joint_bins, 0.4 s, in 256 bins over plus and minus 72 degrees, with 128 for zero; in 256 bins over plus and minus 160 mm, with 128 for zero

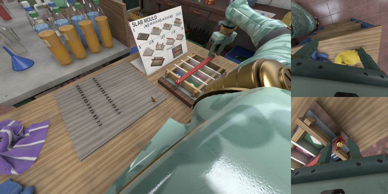R joints 126 101 -111 54 119 -111 27, 229 -782 929, -2 0 -100, -60 -80 2, 44. L joints 82 128 -72 117 135 -107 -10, 205 578 1012, 1 0 -100, 58 82 1, 110. Torso joints 284. Base. Head -48 54. Camera 137 -54 1310, 39 -44 -81, -74 -67 0

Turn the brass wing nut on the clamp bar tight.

140 129 122 128 125 124 38 102 128 128 128 128 128 128 128 255 128 128 128 128 128 128
